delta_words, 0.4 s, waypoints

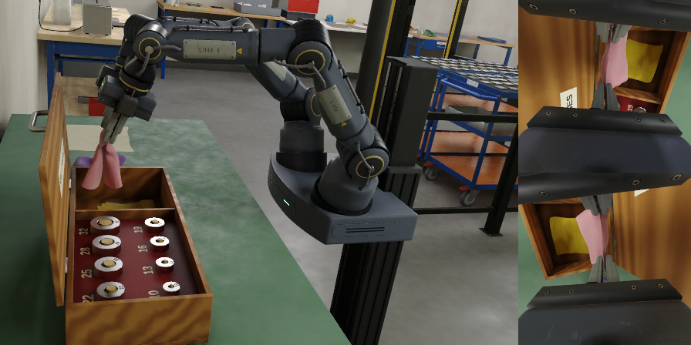R -300 388 1177, -28 93 -24, -90 -33 -27, 5. L -274 387 1091, -37 93 4, 90 34 28, 3. Base. Camera 616, 5 37 93, 99 -12 0

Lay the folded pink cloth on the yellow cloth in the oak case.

R left 35 down 104 near 11 tipnear 4 tipleft 14 open 1 L left 35 down 104 near 10 tipnear 4 tipleft 14 open 3
